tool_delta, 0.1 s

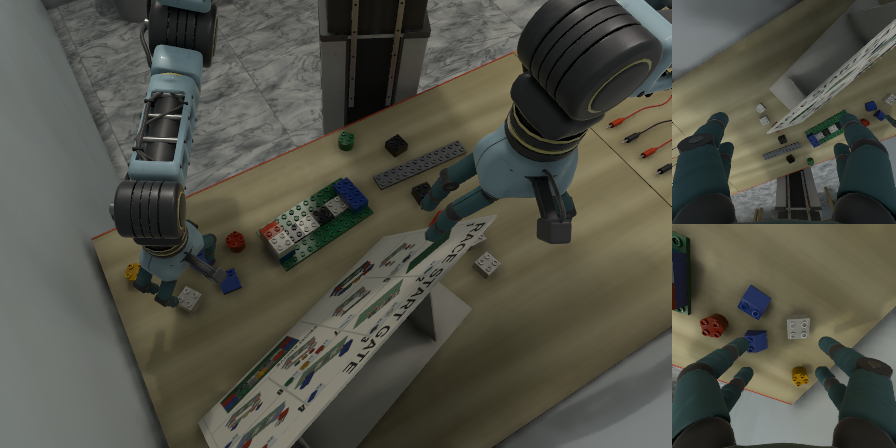R -236 716 307, -12 99 8, -51 1 -86, 72, tips 18 -44 131, 19 44 131, -19 44 131, -19 -43 131. L 170 461 264, 0 100 0, -100 0 -4, 112, tips 19 66 131, 19 -66 131, -19 -66 131, -19 66 131. Base. Camera 792, 0 88 48, 100 0 0

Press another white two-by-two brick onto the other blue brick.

R496521523499500493499t500499500i500500500m500500500r500500500 L500500500500500500500
